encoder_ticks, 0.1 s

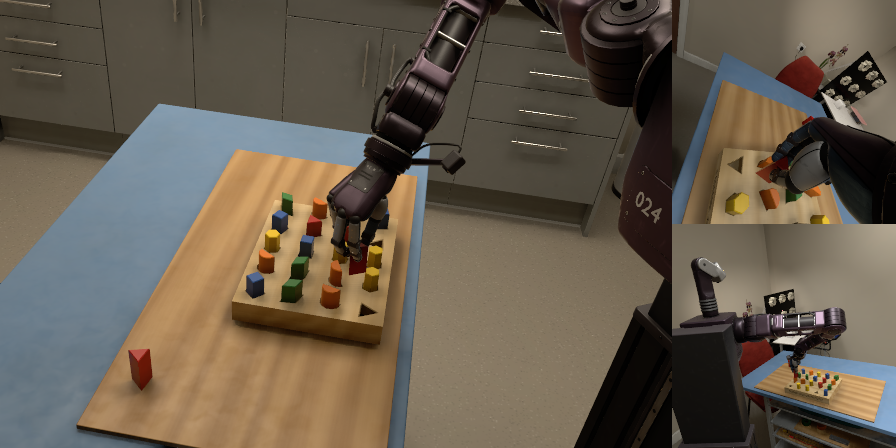R joints 60 103 -104 136 36 -23 35, 288 -297 130, 0 0 -100, 90 44 0, 7, tips 12 28 104, 20 47 105, 5 49 105, -9 35 47, -18 35 43. Torso joints 777. Base. Camera 607 353 675, -33 -75 -58, -93 35 8
2736,3215,870,3597,2458,1783,2450,7,12,28,104,20,47,105,5,49,105,-9,35,47,-18,35,43,777,0,0,2048

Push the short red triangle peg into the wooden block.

2771,3157,771,3611,2289,1760,2578,0,14,40,100,19,40,104,5,43,103,-9,35,47,-18,35,43,777,0,0,2048
